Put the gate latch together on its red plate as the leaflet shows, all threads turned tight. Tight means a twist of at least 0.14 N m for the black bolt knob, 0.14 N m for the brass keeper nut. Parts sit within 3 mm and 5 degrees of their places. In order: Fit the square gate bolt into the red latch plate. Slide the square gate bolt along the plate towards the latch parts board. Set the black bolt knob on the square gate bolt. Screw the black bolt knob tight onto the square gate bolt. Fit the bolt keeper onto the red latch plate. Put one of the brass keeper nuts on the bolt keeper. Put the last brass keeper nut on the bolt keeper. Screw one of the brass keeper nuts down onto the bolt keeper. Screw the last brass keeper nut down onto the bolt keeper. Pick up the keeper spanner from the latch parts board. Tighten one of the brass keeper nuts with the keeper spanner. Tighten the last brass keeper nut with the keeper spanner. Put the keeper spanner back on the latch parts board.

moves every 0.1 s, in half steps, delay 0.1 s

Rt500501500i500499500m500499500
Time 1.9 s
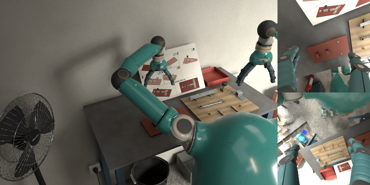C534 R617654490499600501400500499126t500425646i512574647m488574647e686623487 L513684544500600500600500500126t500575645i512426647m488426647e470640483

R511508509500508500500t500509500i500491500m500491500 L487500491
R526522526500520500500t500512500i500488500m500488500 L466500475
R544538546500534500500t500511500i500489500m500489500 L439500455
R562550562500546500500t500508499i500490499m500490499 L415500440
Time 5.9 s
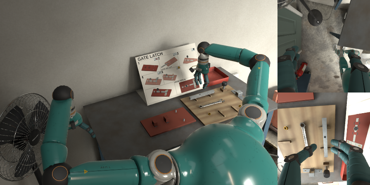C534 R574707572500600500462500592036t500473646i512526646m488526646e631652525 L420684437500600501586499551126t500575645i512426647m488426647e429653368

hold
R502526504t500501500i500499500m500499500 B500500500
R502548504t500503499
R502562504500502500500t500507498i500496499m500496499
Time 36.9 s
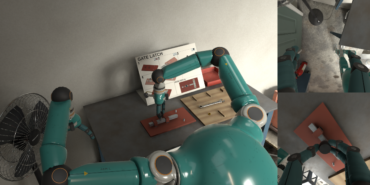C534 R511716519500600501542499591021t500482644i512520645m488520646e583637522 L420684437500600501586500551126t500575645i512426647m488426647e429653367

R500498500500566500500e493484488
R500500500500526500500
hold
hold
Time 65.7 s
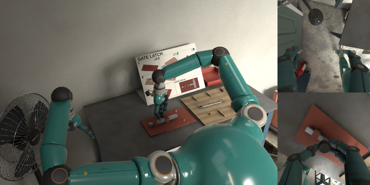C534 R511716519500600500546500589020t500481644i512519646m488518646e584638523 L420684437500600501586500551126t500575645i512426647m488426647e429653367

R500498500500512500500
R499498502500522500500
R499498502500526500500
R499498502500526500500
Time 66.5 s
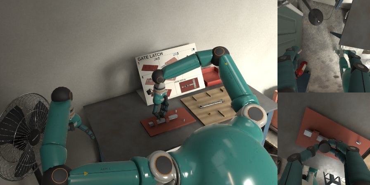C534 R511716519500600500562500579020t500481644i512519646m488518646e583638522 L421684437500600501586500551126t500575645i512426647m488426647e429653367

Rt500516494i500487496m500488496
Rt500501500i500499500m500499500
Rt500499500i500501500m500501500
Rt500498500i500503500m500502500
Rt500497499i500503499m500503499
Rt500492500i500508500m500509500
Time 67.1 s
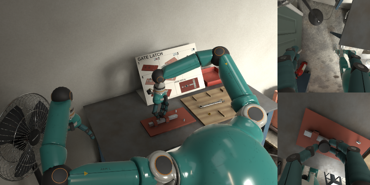C534 R511716519500600500563500577027t500478645i512522646m488521646e583638522 L421684437500600501586500551126t500575645i512426647m488426647e429653367

Rt500489500i500509500m500510500
Rt500491501
Rt500496500
Rt500499500
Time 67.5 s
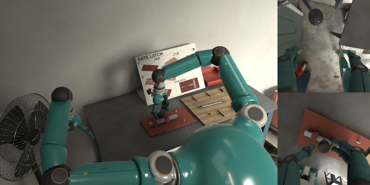C534 R511716519500600500564500577046t500468645i512531646m488530646e583638522 L421684437500600501586500551126t500575645i512426647m488426647e429653367

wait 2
R502488501
R503462502
R526452512500494500500
R563464527500486500500e568484502
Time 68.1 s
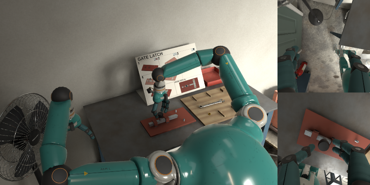C534 R512712519500600500564500577046t500468645i512531646m488531646e584636522 L420684437500600501586500551126t500575645i512426647m488426647e429653367

R595480541500478500500e597494506
R611492546500474500500e610508508
R614498549500474500500e612518504
R614500549498474499500e609522498
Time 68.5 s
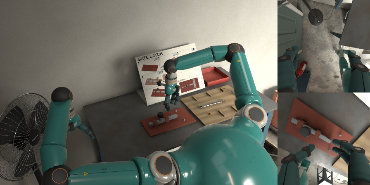C534 R530707527499600500552500586046t500468645i512531646m488531646e603635523 L421684437500600501586500551126t500575645i512426647m488426647e429653367

R614500549499474497500e605524490
R614500549501474498500e600526482
R612500548500474500500
R614500549498474499500
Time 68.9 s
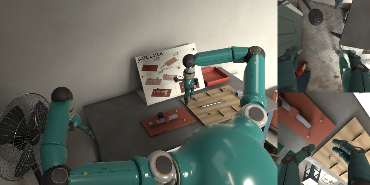C534 R557707540500600500532500595046t500468645i512531646m488531646e632643520 L421684437500600501586500551126t500575645i512426647m488426647e429653367

R613500550501474498500
R614500549501474498500
R614498549500474500500
R614500549498474499500
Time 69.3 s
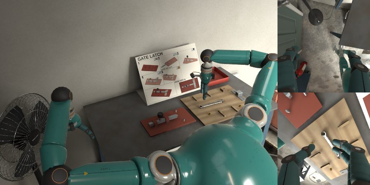C534 R582707551499600500513500599046t500468645i512531646m488531646e649651513 L421684437500600501586500551126t500575645i512426647m488426647e429653367

R612500548499474497500
R612500548501474498500
R614500549500474500500
R614500549500474500500
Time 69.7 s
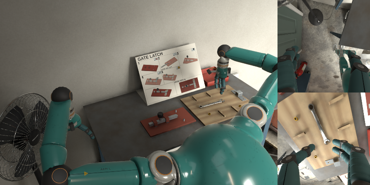C534 R606707562500600500494500600046t500468645i512531646m488531646e658656507 L420684437500600501586500551126t500575645i512426647m488426647e429653367

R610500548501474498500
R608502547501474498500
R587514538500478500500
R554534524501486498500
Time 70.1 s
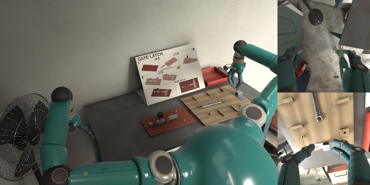C534 R630708572499600500475500597046t500468645i512531646m488531646e661657505 L421684437500600501586500551126t500575645i512426647m488426647e429653367

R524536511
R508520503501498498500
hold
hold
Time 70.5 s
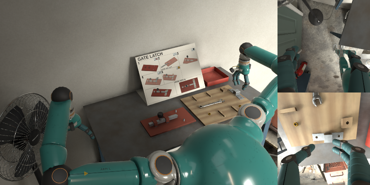C534 R635713575500600500471500596046t500468645i512531646m488531646e661658505 L421684437500600501586500551126t500575645i512426647m488426647e429653367

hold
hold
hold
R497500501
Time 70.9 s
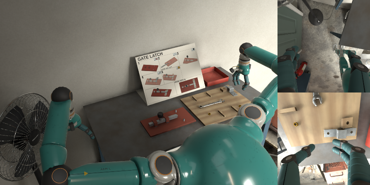C534 R635713575500600500471500596046t500468645i512531646m488531646e661658505 L421684437500600501586500551126t500575645i512426647m488426647e429653367

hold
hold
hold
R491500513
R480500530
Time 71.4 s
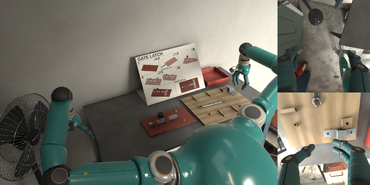C534 R635713575500600500471500596046t500468645i512531646m488531646e660658506 L421684437500600501586500551126t500575645i512426647m488426647e429653367

R470502545
R468502553
R471502548
R477500538500498500500
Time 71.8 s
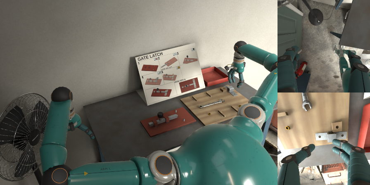C534 R628713585500600500471500596046t500468645i512531646m488531646e650656515 L420684437500600501586500551126t500575645i512426647m488426647e429653367

R488500518
hold
R500500500
hold
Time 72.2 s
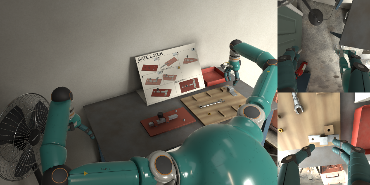C534 R626713588500600500470500595046t500468645i512531646m488531646e647656517 L421684437500600501586500551126t500575645i512426647m488426647e429653367

R500502500
R502514501
R503528499
R503538499
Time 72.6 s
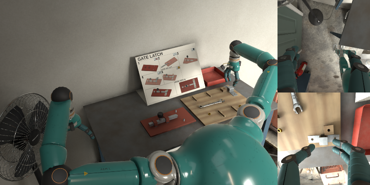C534 R626716588500600500470500595046t500468645i512531646m488531646e647657517 L421684437500600501586500551126t500575645i512426647m488426647e429653367

R503542499
R500538500
R498530499
R500516500
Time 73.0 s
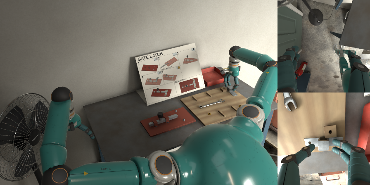C534 R626724588500600500470500595046t500468645i512531646m488531646e648659517 L421684437500600501586500551126t500575645i512426647m488426647e429653367

R500506500
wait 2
Rt500503500i500496500m500496500
Rt500511500i500488500m500489500
Rm500489500
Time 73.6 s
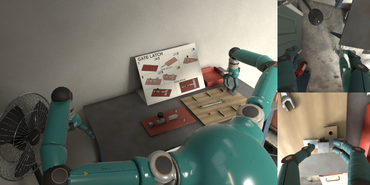C534 R626725588500600500470500595045t500468645i512531646m488530646e648659517 L421684437500600501586500551126t500575645i512426647m488426647e429653367

Rt500511500i500488500m500489500
Rt500502500i500497500m500498500
Rt500512496i500490497m500491497
Rt500524489i500481492m500482493
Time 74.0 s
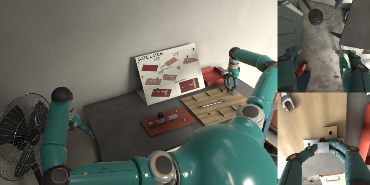C534 R626725588500600500470500595024t500479645i512520647m488520646e648659517 L421684437500600501586500551126t500575645i512426647m488426647e429653367

Rt500531484i500475489m500476490
Ri500476489m500477490
Rt500531484i500475489m500475490
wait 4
R500496500
R500484500
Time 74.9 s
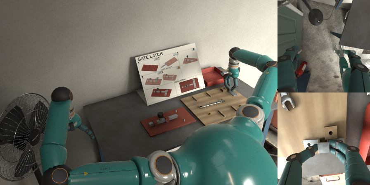C534 R626725588500600500470500595023t500480644i512519646m488519646e648659517 L421684437500600501586500551126t500575645i512426647m488426647e429653367

R500472500
R500466500
R500466500
R500478500
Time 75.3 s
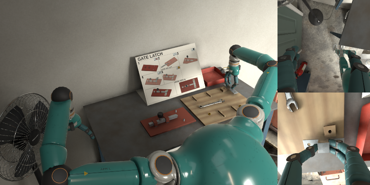C534 R626719588500600500470500595023t500480644i512519646m488519646e648658517 L421684437500600501586500551126t500575645i512426647m488426647e429653367

hold
hold
hold
R484488492
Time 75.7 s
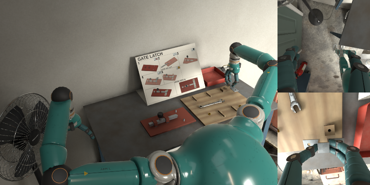C534 R626718588500600500470500595023t500480644i512519646m488519646e648657517 L421684437500600501586500551126t500575645i512426647m488426647e429653367

R465480480e504484491
R440484463501498503500e510488488
R419492449e513494487
R411498442500498500500e507496493
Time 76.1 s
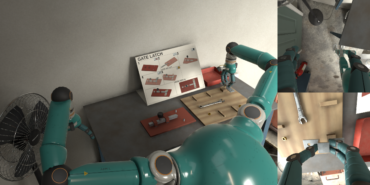C534 R614715581499600500469500595023t500480644i512519646m488519646e650655515 L421684437500600501586500551126t500575645i512426647m488426647e429653367

R407498441e499492497
R407500441499498502500e493494503
R407500441499496504500e485490509
R409500442
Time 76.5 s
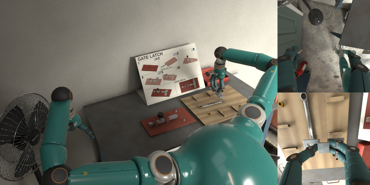C534 R594715567499600500467499595023t500480644i512519646m488519646e649654515 L421684437500600501586500551126t500575645i512426647m488426647e429653367

R409498442499498502500
R407498441499498502500
R409500442499498502500
R407498441501498503500
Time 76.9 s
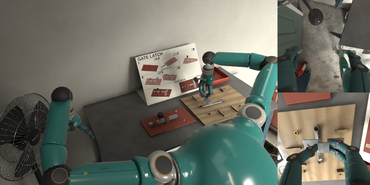C534 R575715554498600500466499594023t500480644i512519646m488519646e642651519 L421684437500600501586500551126t500575645i512426647m488426647e429653367

R409498442501498503500e450482522
R409498442499496502500e440478523
R409500442e435480522
R409500442501498503500e429482520
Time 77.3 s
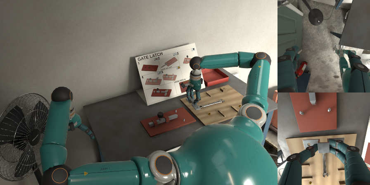C534 R558715543497600500464499593023t500480644i512519646m488519646e633648523 L421684437500600501586500551126t500575645i512426647m488426647e429653367

R412500445501498503500
R437512458
R460526474499498502500
R483520489
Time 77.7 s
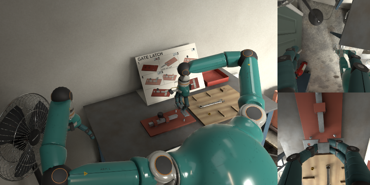C534 R541718532496600501463498593023t500480644i512519646m488519646e617646527 L420684437500600501586500551126t500575645i512426647m488426647e429653367

hold
hold
hold
hold
hold
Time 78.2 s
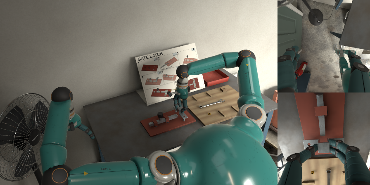C534 R540718532496600500463498593023t500480644i512519646m488519646e616646527 L421684437500600501586500551126t500575645i512426647m488426647e429653367

R502500501
hold
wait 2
R498508499502498494500
R494518498504496491500
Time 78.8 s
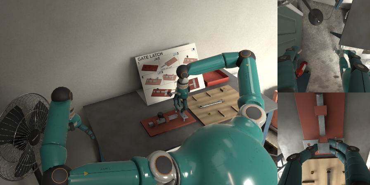C534 R540719532496600501463498593023t500480644i512519646m488519646e615647527 L421684437500600501586500551126t500575645i512426647m488426647e429653367

R494522498503496492500t500530485i500474489m500475489
R498520499
R501522498
R501522498
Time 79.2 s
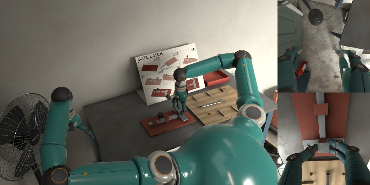C534 R540723531501600502461498592023t500480644i512519646m488519646e612648529 L420684437500600501586500551126t500575645i512426647m488426647e429653367

R500514500
hold
hold
Rt500516494i500487495m500487495
R500502500t500499500i500499500m500499500
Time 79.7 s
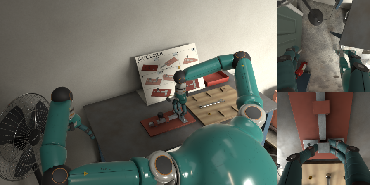C534 R540726531501600502461498592023t500479644i512520646m488520646e612649529 L421684437500600501586500551126t500575645i512426647m488426647e429653367

Rt500498500i500501500m500501500
Rt500497500i500502500m500503500
Rt500497500i500504500m500504500
R500502500t500493500i500509500m500509500
Rt500493500
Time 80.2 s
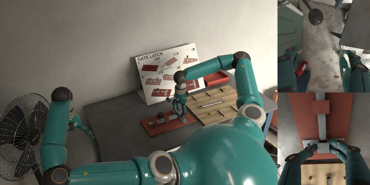C534 R540726531501600502461498592030t500475645i512523646m488523646e612649529 L421684437500600501586500551126t500575645i512426647m488426647e429653367

Rt500495501
hold
hold
hold
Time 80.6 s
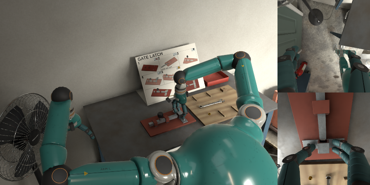C534 R540726531501600502461498592044t500469646i512530647m488530646e612649529 L421684437500600501586500551126t500575645i512426647m488426647e429653367

hold
R500492500
R500478500
R500466500
R500458500e504478491
R500456500
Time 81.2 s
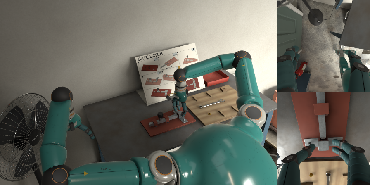C534 R540721531501600502461498592044t500469646i512530647m488530646e613646528 L421684437500600501586500551126t500575645i512426647m488426647e429653367

R500460500
R500474500
hold
hold
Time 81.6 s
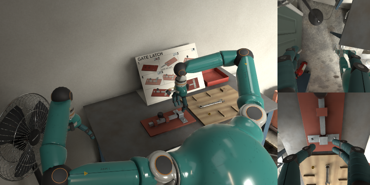C534 R540714531501600502461498592044t500469646i512530647m488530646e613644527 L421684437500600501586500551126t500575645i512426647m488426647e429653367

hold
Rt500497501i500502501m500502501
Rt500487503i500513503m500513503
Rt500473504i500527503m500523503
Rt500462500i500538500m500536500
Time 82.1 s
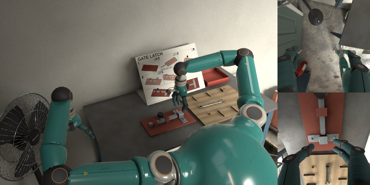C534 R540714531501600502461498592066t500458649i512541650m488540649e613644527 L421684437500600501586500551126t500575645i512426647m488426647e429653367

Ri500529498m500533497
Rt500482497i500521497m500523497
Rt500489497
Rt500494498i500505498m500504499
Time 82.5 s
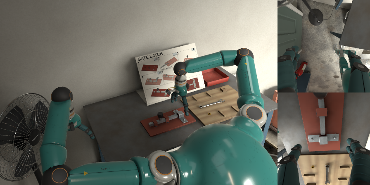C534 R540714531501600502461498592126t500428647i512573647m488573647e613644527 L421684437500600501586500551126t500575645i512426647m488426647e429653367

Rt500497499i500501499
R511500502t500508500i500492500m500492500
R531500501500498500500t500512500i500489500m500488500
R554498502i500489500m500489500
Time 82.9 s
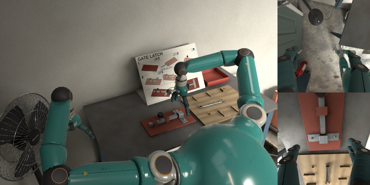C534 R543714531501600502460498592118t500432646i512567647m488567647e616644526 L420684437500600501586500551126t500575645i512426647m488426647e429653367

R574498501500498500500t500509499i500490499m500490499
R587500499497498501500t500507499i500490499m500489499
R594500499497498501500t500506500i500489500m500489500
R594500502498498499500t500506500i500488500m500488500
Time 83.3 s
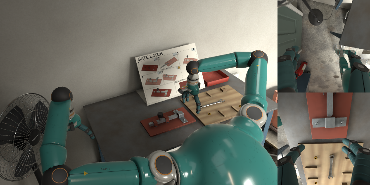C534 R560714532500600501459499591096t500442646i512554647m488554646e634648521 L421684437500600501586500551126t500575645i512426647m488426647e429653367

R594500502498496499500t500507500i500488498m500487497
R585512501t500508500i500488494m500488493
R568530499t500508500i500488488m500487487
R543544500t500508499i500488486m500488487
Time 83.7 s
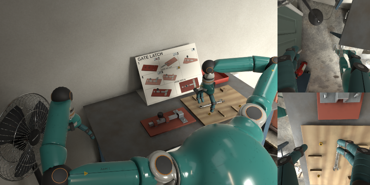C534 R578717532500600500457499590072t500450646i512539641m488538640e651653513 L421683437500600501586500551126t500575645i512426647m488426647e429653367

R519546500t500509495i500489489m500489490
R503534499500498500500t500509491i500489494m500490495
Rt500510488i500490498m500491498
Rt500512488i500495500m500495500
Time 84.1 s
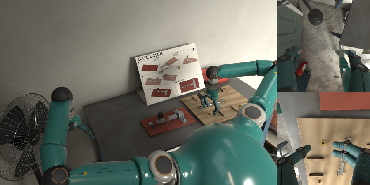C534 R581724532500600500456500590047t500461638i512526631m488525631e652655513 L420684437500600501586500551126t500575645i512426647m488426647e429653367

Rt500510492i500495500m500495500
Rt500508496i500496500m500496500
Rt500506499
Rt500506500
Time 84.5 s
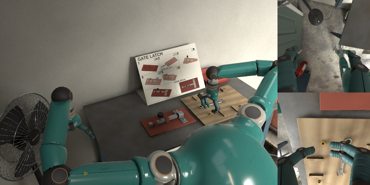C534 R581724532500600500456500590031t500472630i512521631m488520630e652655513 L421684437500600501586500551126t500575645i512426647m488426647e429653367

Rt500504500i500501500m500501500
R500502500500496500500t500506498i500497499m500497499
R502504501500490500500t500501499i500499500m500499500
R502508501500480500500t500505498i500495499m500495499
